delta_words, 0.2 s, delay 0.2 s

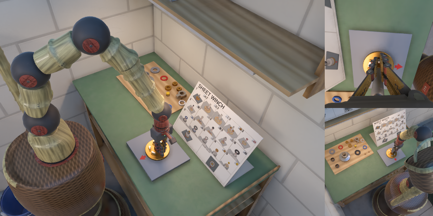R -3 1041 716, 0 100 1, -78 1 -63, 6. Base. Camera 1104, 0 72 69, 100 0 0

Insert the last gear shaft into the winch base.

R right 0 tipaway 0 open 15 B500500500
